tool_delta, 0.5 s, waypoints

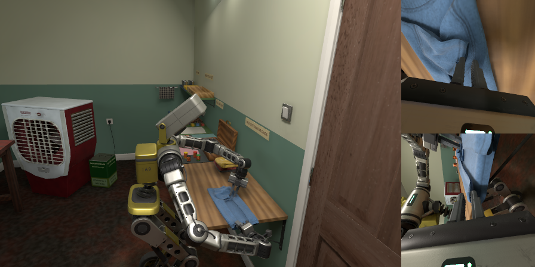R 207 795 1005, -35 17 92, 35 94 -5, 13. L 214 791 1279, -26 96 -2, 93 25 -26, 14. Base. Camera 1570, 1 31 95, 100 -3 0

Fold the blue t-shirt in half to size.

R497502475498505501503 L497506463489502515509 B500500500
